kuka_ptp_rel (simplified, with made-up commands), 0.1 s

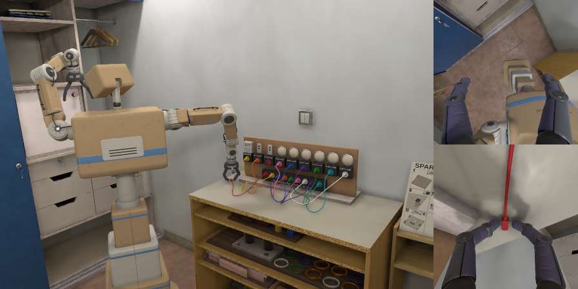R joints 61 103 -119 94 -10 1 5, 192 -653 16, 37 -9 -93, 23 97 0, 22, tips 0 -20 146, 0 19 146. L joints 161 13 -147 66 79 115 13, 333 197 588, 15 -1 -99, 0 -100 0, 126, tips 0 75 146, 0 -74 147. Torso joints 586. Base. Camera -1755 35 741, 93 -29 -23, -31 -95 -5

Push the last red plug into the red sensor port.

R: PTP_REL {A1 0.00, A2 0.03, A3 -0.32, A4 0.18, A5 0.55, A6 -0.36, A7 0.14}
R: GRIP(0.0)
R: SET_thumb({thumb_x 0.0, thumb_y 8.8, thumb_z -4.1})
R: SET_index({index_x 0.0, index_y -12.3, index_z -6.3})
